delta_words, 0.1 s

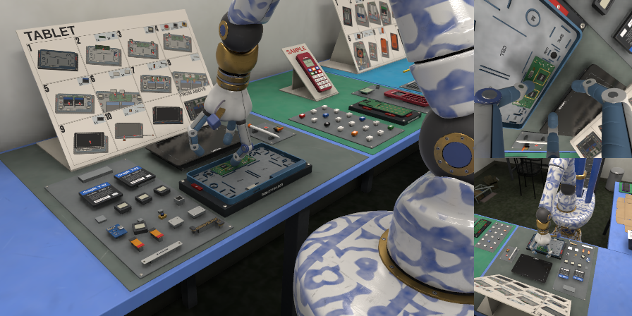R -35 379 794, -16 97 16, -67 -23 70, 67, tips 0 -41 144, 36 21 144, -36 21 144. Base. Camera 419, 0 45 89, 100 1 0

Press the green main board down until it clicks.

R down 12 away 1 tipaway 0 open 1t500499501i500500500m500500500 B500500500
